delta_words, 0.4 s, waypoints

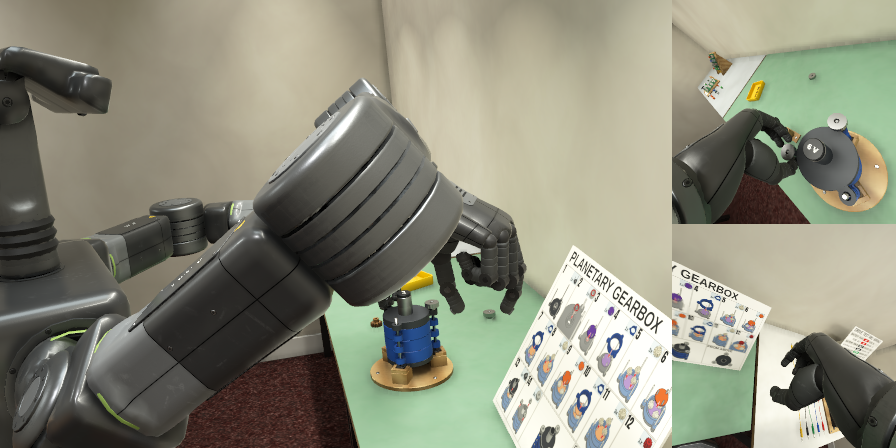R 118 275 693, 0 100 0, 94 0 -33, 21, tips 15 22 124, 15 72 126, 6 44 74, -10 40 66, -22 39 59. L 38 488 1302, 0 100 -1, -41 -1 -91, 27, tips 16 -25 124, 25 -68 126, 7 -68 125, -10 -42 57, -22 -41 51. Base. Camera 628, -3 24 97, 99 12 0

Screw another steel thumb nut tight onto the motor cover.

R right 0 close 1t500500500i500499500m500500500r500500500l500499499 L right 0 ccw 52 tipleft 1 open 1t499500500i499499500m500500500r500501505l501502507 B500500500
